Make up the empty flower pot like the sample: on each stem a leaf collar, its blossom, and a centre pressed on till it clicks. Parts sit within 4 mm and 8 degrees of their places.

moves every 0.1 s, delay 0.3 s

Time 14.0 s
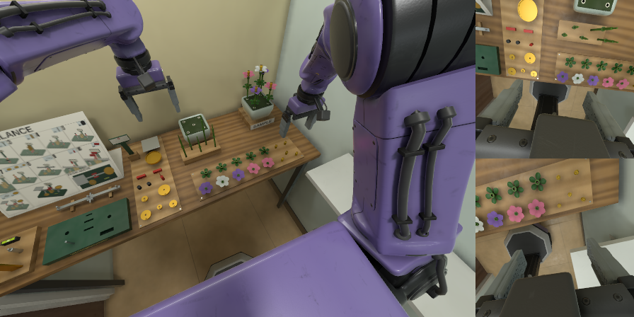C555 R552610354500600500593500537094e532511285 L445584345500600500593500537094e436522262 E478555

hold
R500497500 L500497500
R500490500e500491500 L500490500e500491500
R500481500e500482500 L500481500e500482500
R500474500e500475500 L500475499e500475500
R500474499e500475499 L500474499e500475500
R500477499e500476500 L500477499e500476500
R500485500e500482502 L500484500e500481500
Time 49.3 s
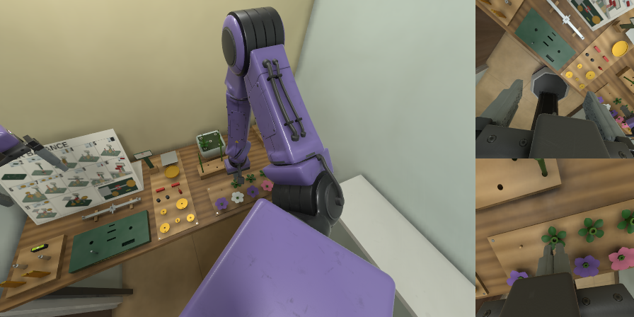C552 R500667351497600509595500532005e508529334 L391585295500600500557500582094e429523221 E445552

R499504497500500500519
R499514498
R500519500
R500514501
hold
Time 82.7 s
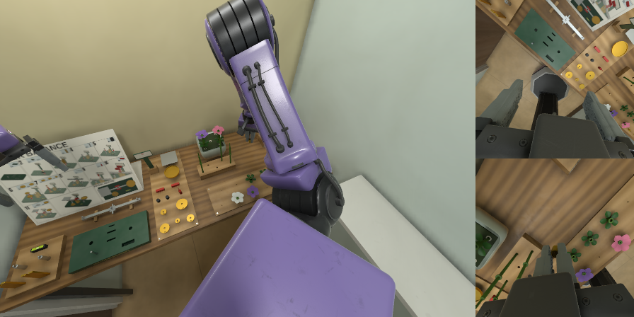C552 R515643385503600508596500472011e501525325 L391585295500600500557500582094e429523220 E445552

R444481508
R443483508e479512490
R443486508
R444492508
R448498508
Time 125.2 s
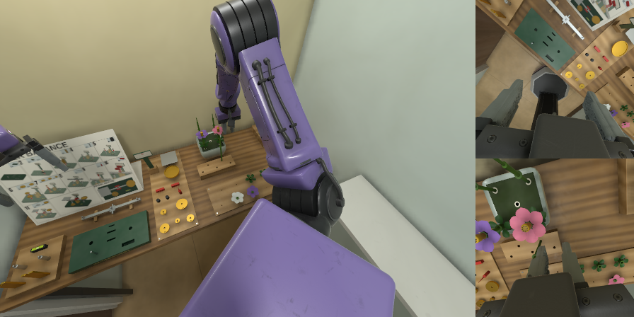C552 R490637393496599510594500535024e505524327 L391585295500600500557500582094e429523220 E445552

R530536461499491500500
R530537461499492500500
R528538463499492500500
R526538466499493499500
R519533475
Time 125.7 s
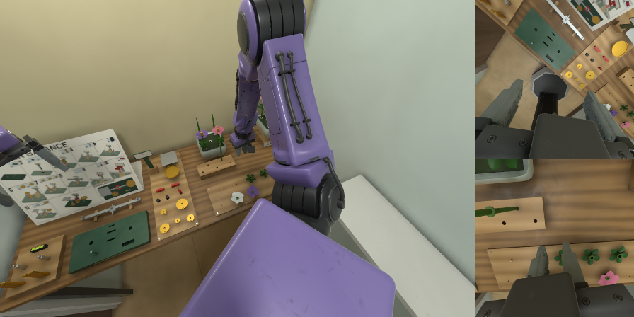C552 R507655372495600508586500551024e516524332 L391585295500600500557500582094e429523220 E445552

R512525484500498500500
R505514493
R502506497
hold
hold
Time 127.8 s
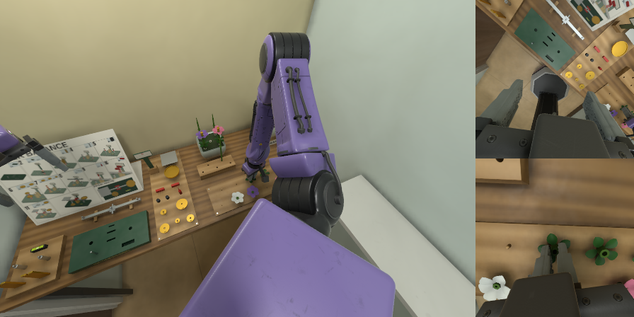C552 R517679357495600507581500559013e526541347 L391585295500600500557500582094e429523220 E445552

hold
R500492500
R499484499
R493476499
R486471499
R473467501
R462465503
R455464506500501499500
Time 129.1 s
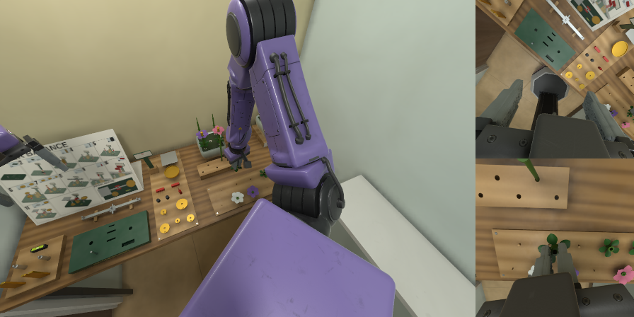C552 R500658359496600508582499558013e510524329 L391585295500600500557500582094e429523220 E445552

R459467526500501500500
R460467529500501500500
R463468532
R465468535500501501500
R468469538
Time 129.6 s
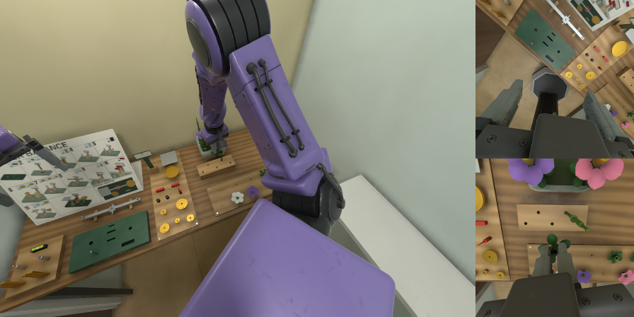C552 R477640370496600507583500556013e498520316 L391585295500600500557500582094e429523220 E445552

R470470542
R473472545501501500500
R475474547
R479477549501501500500
R482481549
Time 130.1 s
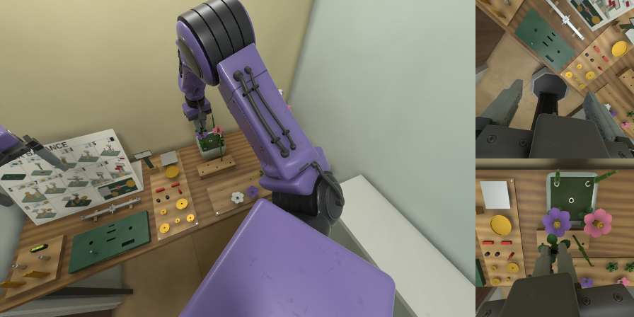C552 R462626385495600507583500555013e494524319 L391585295500600500557500582094e429523220 E445552

R489490540
R494499529
R497502515
hold
hold
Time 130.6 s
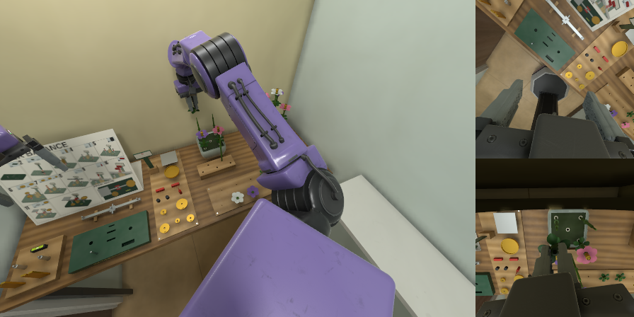C552 R453617408496600507584500554013e493539331 L391585295500600500557500582094e429523220 E445552

hold
hold
R501511501
R501522501
R501529500
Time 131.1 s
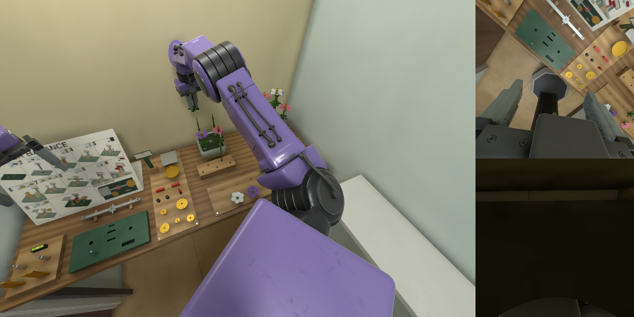C552 R452617411496600508584500554013e493543335 L391585295500600500557500582094e429523220 E445552

R500528500
R500526500
R500524500
R500520500
R500516500
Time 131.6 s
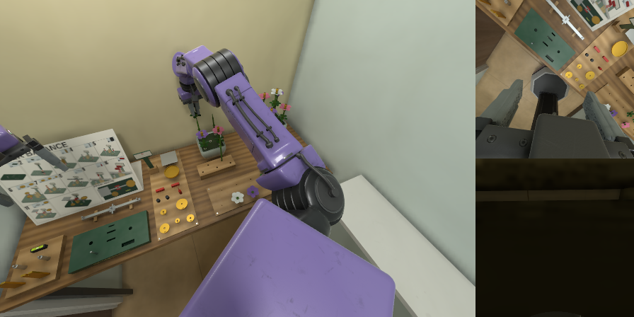C552 R452627411496600507584500554013e492547336 L391585295500600500557500582094e429523220 E445552

R500509500
hold
hold
hold
hold
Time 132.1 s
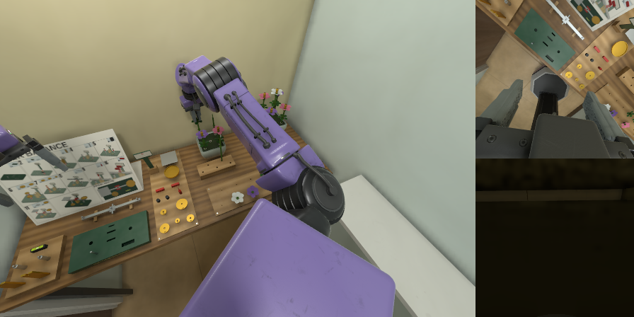C552 R452635411496600507584500555013e491551337 L391585295500600500557500582094e429523220 E445552

R500511500
R500521500
R500527500
R500524500
R500518500
R500511500
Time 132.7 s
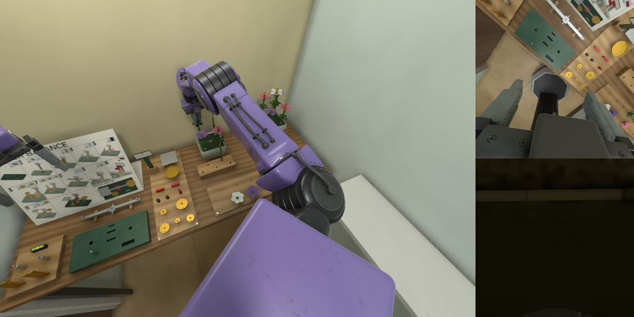C552 R452640411496600507584500555013e491553338 L391585295500600500557500582094e429523220 E445552

hold
hold
hold
hold
R500500500500501500510
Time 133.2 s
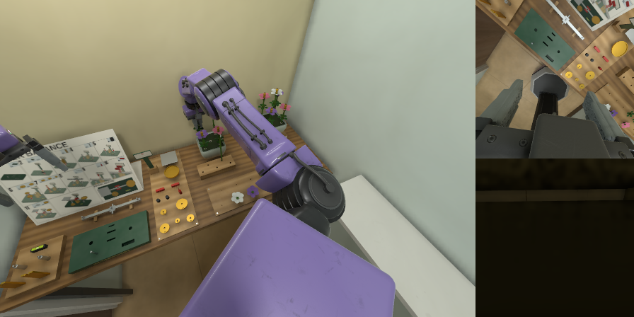C552 R452647411495600508584500554013e490558339 L391585295500600500557500582094e429523220 E445552

R500500499500501500508
hold
hold
R500495500
R500488500e498494497
R500475500e499486495
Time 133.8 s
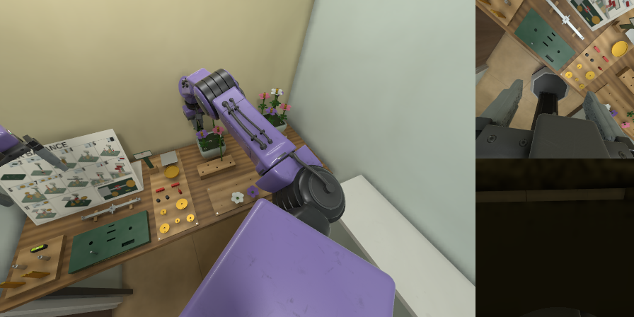C552 R452647411496600508584500554021e490558338 L391585295500600500557500582094e429523220 E445552

R500461500
R501454499
R505457497
R515469491499499500503
R529484484499497500500
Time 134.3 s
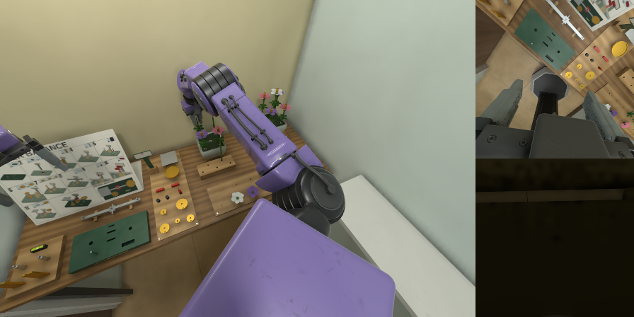C552 R452638411495600508584500554021e490553337 L391585295500600500557500582094e429523220 E445552

R541499477499496500500
R548509473500495500500
R550515471500495499500e517470487
R550519471500494499500e517476490
R549522472499494499500e519482495
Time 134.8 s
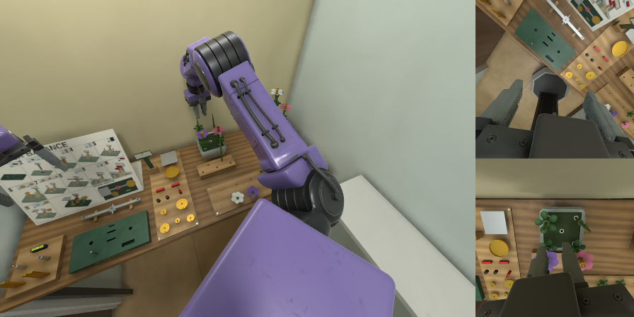C552 R461626406495600507583500556024e495537332 L391585295500600500557500582094e429523220 E445552

R549525473499493500500e522486500
R549526473499493500500e524489503
R548527473500493500500e526492505
R548527473500494499500e528495508
R547528473500494499500e529498510
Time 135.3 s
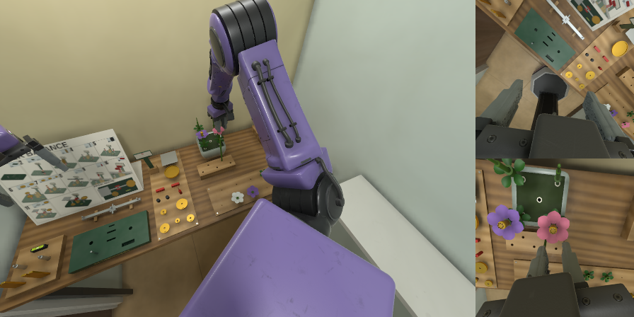C552 R485635393494600507577500564024e505525328 L391585295500600500557500582094e429523220 E445552

R546529473500493499500e530502512
R545530474500493500500e532505514
R545531474500494500500e534509515
R545532475500494500500
R544534475500495499500
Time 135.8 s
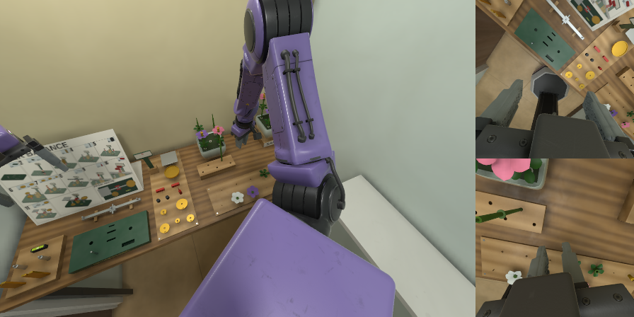C552 R507649380494600506569500572024e518523332 L391585295500600500557500582094e429523220 E445552

R542535477500495499500
R534532481
R523527486500498500500
R513518492
R506509496
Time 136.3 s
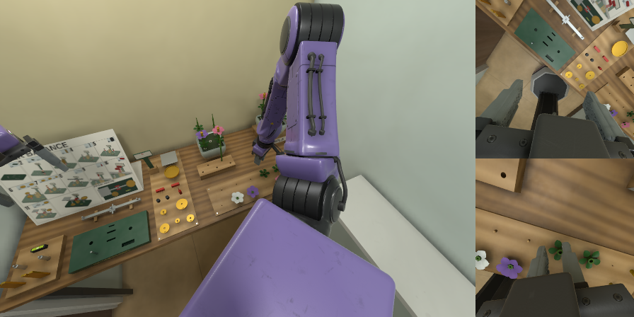C552 R528665369493600506562500579024e536530340 L391585295500600500557500582094e429523220 E445552

hold
hold
hold
hold
R499508500
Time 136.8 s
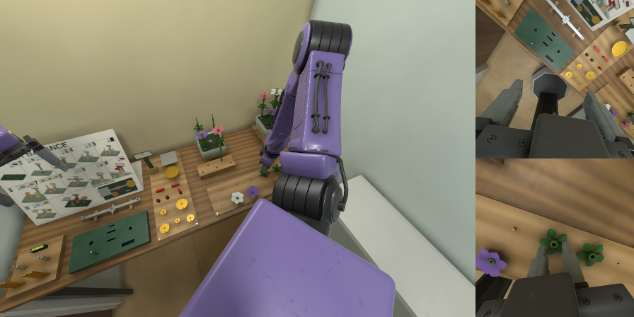C552 R535673365493600505560500580024e543536343 L391585295500600500557500582094e429523220 E445552

R498516499
R498519499
R500515500
R500509500
R500504500
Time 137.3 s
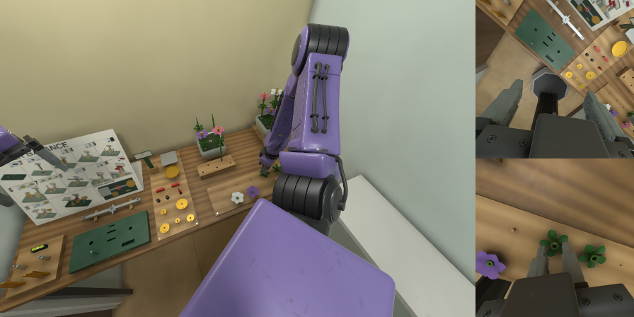C552 R535675365493600505560500580024e542538345 L391585295500600500557500582094e429523220 E445552

hold
hold
hold
R500500500500500500484
hold
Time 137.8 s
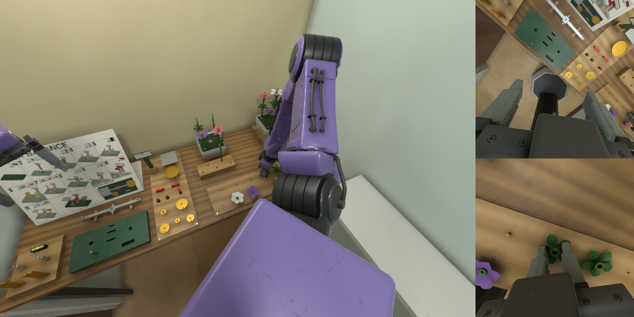C552 R534680365493600505560500580024e543542347 L391585295500600500557500582094e429523220 E445552

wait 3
R500500499500500500495
hold
hold
R500500500
hold
hold
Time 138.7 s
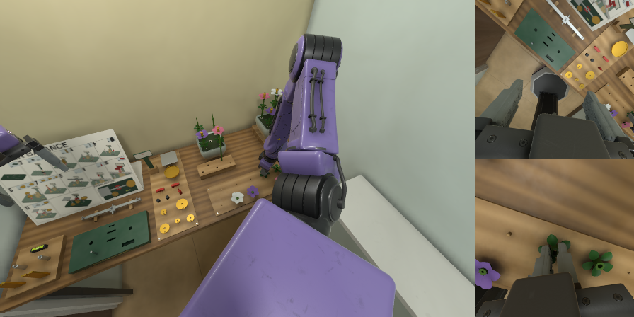C552 R534680364493600505561500580013e543542347 L391585295500600500557500582094e429523220 E445552

hold
R500492500
R499483501
R495473504
R489468509
R480463517
R472460524
R466460528
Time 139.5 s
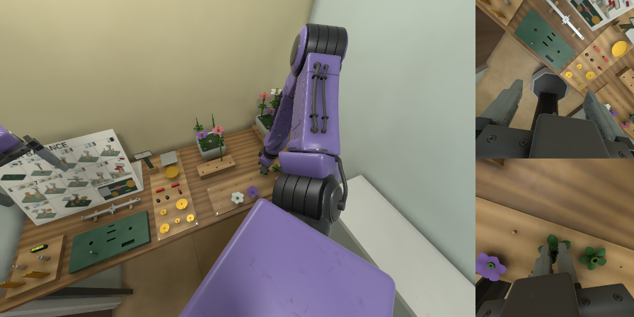C552 R533673365493600506561500580013e542537344 L391585295500600500557500582094e429523220 E445552

R463461530499499500500
R463462531
R463463532
R463464532
R462465532
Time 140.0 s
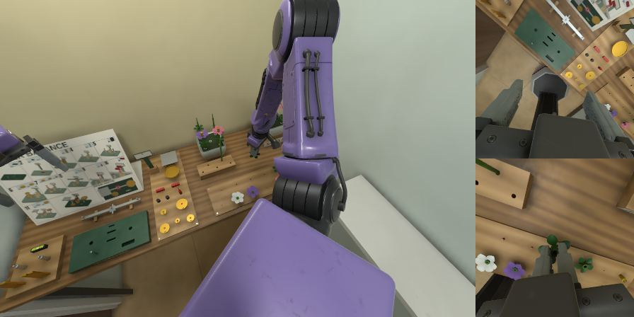C552 R519654377493600505560500580013e530526336 L391585295500600500557500582094e429523220 E445552

R461465532e477500494
R461466533
R460467533
R460467533
R460468534501499500500
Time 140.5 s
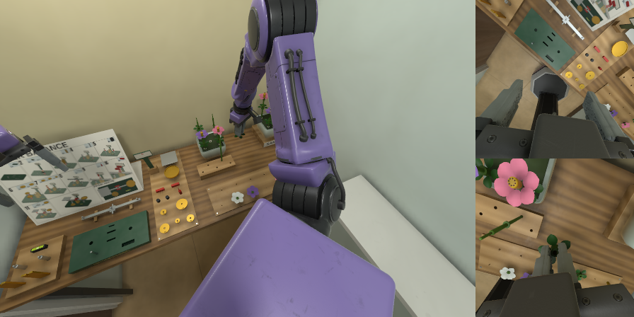C552 R501637393493600505560500580013e519523332 L391585295500600500557500582094e429523220 E445552

R460470534
R460472534
R461476533
R468486527
R478496520
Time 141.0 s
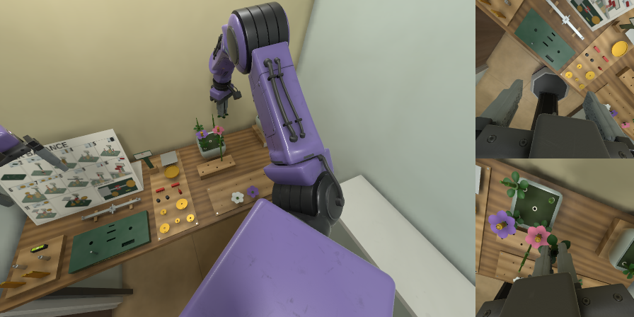C552 R482622408494600505559500581013e510528334 L391585295500600500557500582094e429523220 E445552

R489501511
R496501504
hold
hold
hold
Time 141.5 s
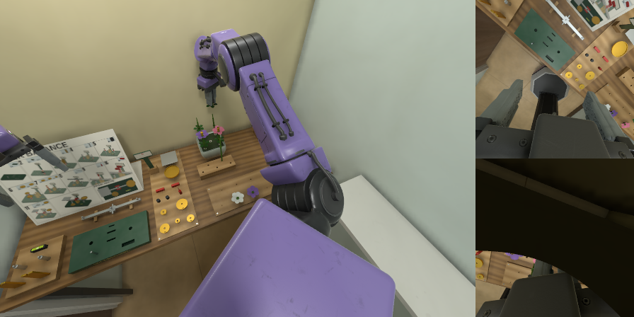C552 R471618418494600505559500581013e505541340 L391585295500600500557500582094e429523220 E445552

R499510500
R499520501
R500528500
R500528501
R500527500
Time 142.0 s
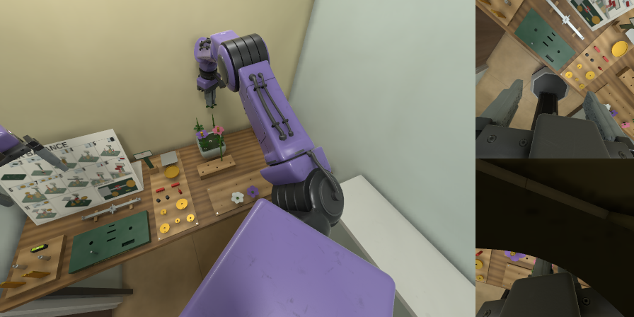C552 R470618418493600505559500581013e504541340 L391585295500600500557500582094e429523220 E445552

R500523500
R500519499
R501515499
R500509499
R500504500
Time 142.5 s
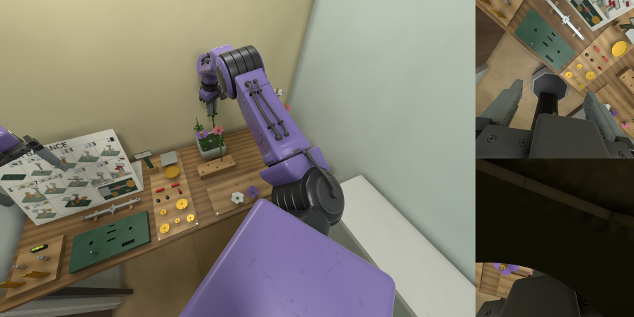C552 R470632418493600505559500581013e503547342 L391585295500600500557500582094e429523220 E445552

hold
hold
hold
R501511500
R501521500
R501527500
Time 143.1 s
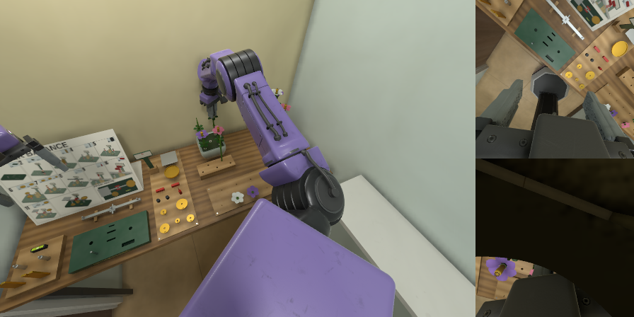C552 R470635418493600505559500581013e502549343 L391585295500600500557500582094e429523220 E445552

R500524500
R499517500
R500511499
hold
hold
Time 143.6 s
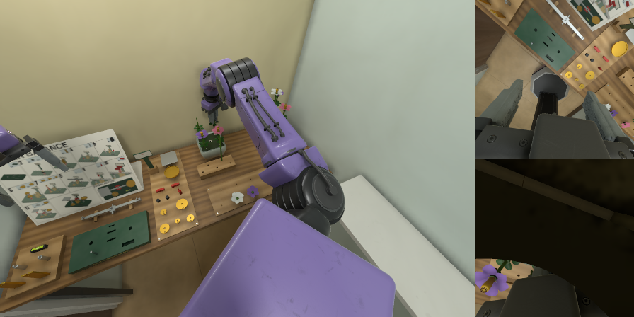C552 R471645418494600505559500581013e502554344 L391585295500600500557500582094e429523220 E445552

hold
R500500500
hold
R500500500500500500510
R500500499500500500508
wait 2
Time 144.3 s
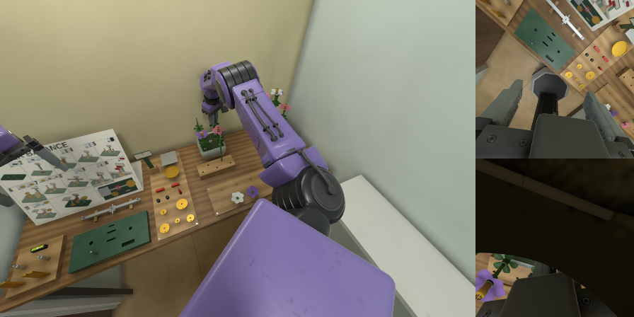C552 R470647418493600505559500581013e501555345 L391585295500600500557500582094e429523220 E445552

R500498500
R500491500
R500481500
R500467500
R500455499e502476492
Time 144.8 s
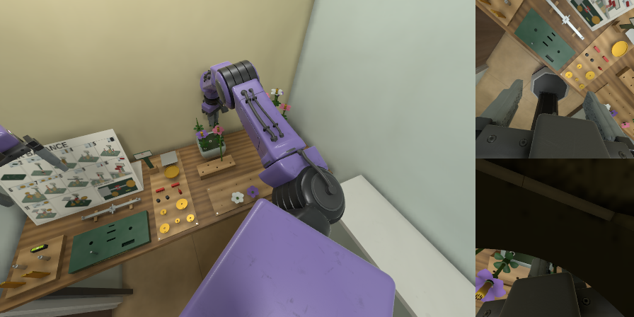C552 R470647418493600505559500581021e501555345 L391585295500600500557500582094e429523220 E445552

R501453495e503472489
R503459488499501500500e503469486
R508467473499505500500
R512474458500508500500
R517483446500511500500
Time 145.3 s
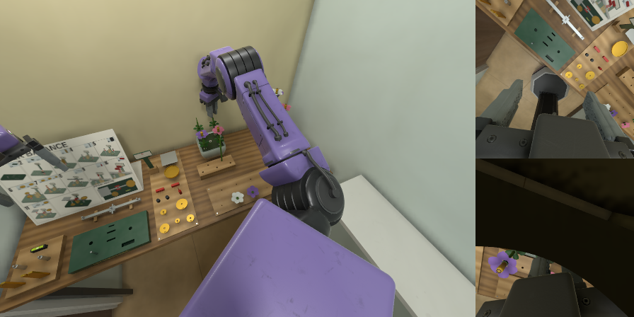C552 R470631418493600506559500581021e503546342 L391585295500600500557500582094e429523220 E445552

R519490441500512499500
R519499441499513499500
R517507445499511499500
R513515460499508500500
R508518475
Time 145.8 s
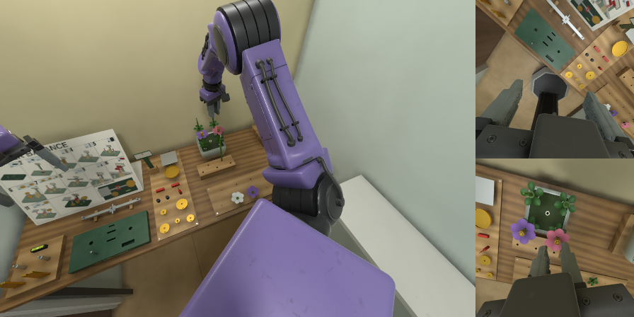C552 R475621402493600507568500574021e505524327 L391585295500600500557500582094e429523220 E445552

R504514489
R501507496
hold
hold
R500499499
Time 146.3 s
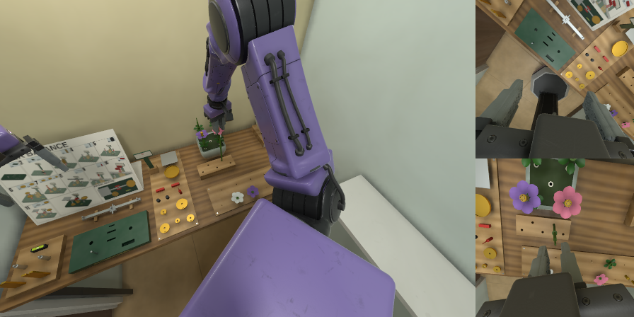C552 R482626382494600507577500564021e506517317 L391585295500600500557500582094e429523220 E445552

hold
hold
R498510499
R496521498
R497529498
